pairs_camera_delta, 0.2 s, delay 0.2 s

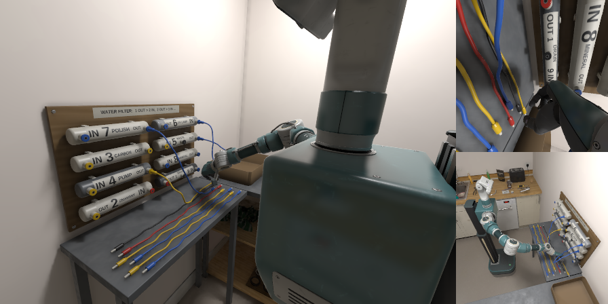R -81 144 1102, 22 54 81, -94 -10 32, 11, tips 15 28 124, 16 65 126, 6 44 74, -10 40 66, -21 39 60. Base. Camera 505, 5 -96 -27

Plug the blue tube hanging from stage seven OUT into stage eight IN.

position x=+2 y=+6 z=+11 rotation rx=+0.1 ry=+0.0 rz=-0.2 grip=-7 thumb thumb_x=+0 thumb_y=+4 thumb_z=+0 index index_x=+0 index_y=-6 index_z=+0 middle middle_x=+0 middle_y=+0 middle_z=+0 little little_x=+0 little_y=+0 little_z=+0 | base forward=+0 left=+0 turn_left=+0.0
